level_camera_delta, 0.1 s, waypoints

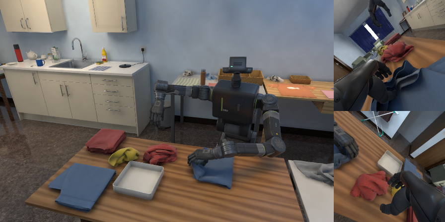R -52 631 1201, 3 100 8, -30 9 -95, 60, tips 15 9 125, 21 84 125, 4 84 126, -12 85 122, -28 87 109. L 149 804 1009, -35 93 12, 88 37 -28, 46, tips 15 -16 124, 21 -77 125, 4 -77 126, -13 -78 121, -28 -80 109. Base. Camera 843, -1 42 91, 100 2 0

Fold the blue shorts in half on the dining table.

R501499500500500500499t500500500i500500500m500500500r500499500 L486500505500500500499t500500500i500500500m500500500r500500500l500501500 B500500500
